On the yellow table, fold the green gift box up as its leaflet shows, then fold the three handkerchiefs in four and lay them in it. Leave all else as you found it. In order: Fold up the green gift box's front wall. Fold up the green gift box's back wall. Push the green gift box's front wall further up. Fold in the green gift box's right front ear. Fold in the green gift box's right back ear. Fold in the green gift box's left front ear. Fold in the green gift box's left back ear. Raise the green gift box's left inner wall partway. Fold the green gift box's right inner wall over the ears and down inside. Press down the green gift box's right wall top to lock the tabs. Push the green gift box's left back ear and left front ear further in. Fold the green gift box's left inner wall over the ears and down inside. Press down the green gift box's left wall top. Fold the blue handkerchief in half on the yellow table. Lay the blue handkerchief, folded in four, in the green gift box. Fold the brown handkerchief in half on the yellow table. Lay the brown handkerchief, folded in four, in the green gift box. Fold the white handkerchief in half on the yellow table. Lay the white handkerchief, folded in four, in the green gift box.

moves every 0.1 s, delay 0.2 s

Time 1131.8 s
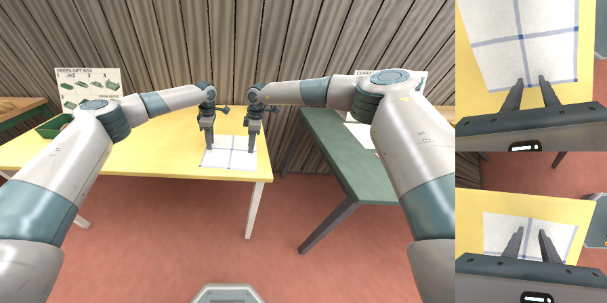C541 R529624391500600500488500401039e589536333 L479624397500600500488500401040e418554337 E500541

hold
hold
R500500499
hold
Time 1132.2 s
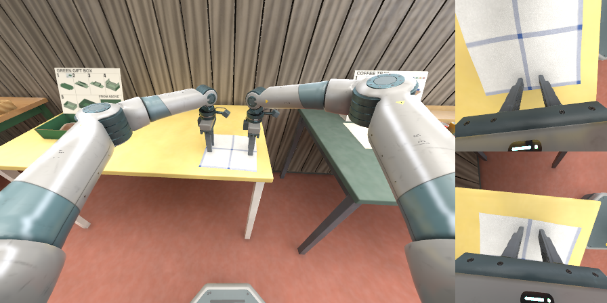C541 R529627391500600500488500401039e588537333 L479627397500600500488500401040e418555337 E500541

hold
R500500499 L500500499
R500501499 L500501499
R500502499 L500503499
R500503499 L500503499
R500504499 L500503499
